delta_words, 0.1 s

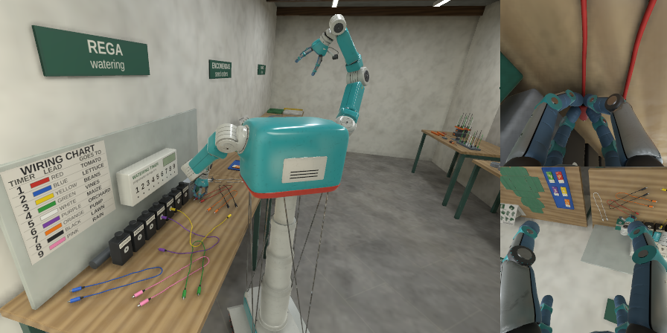R 291 -40 1368, -43 77 47, -84 -15 -52, 126, tips 0 -73 123, 72 0 123, 0 72 123, -72 0 123. L -288 762 1390, -19 97 -15, 97 21 11, 9, tips 0 8 122, 10 0 122, 0 -14 124, -14 0 123. Base. Camera 777, 2 36 93, 100 -5 0

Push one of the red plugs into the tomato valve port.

R left 1 away 1 tipaway 0 L right 4 up 20 away 1 tipaway 0 close 9t500485490i478500484m500528482r525500483 B500500500
